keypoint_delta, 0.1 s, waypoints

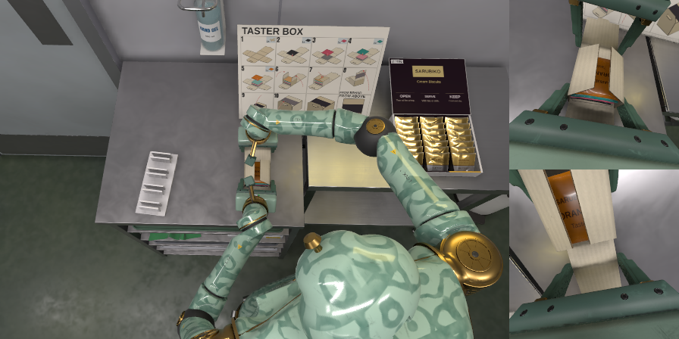R 9 1055 471, 0 100 8, -100 0 2, 81. L 7 1068 360, 4 66 75, 100 0 -6, 82. Base. Camera 1934, 0 93 36, 100 0 0

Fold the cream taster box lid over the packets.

R500478469496497527505496526 L499502502495501498505500499 B500500501
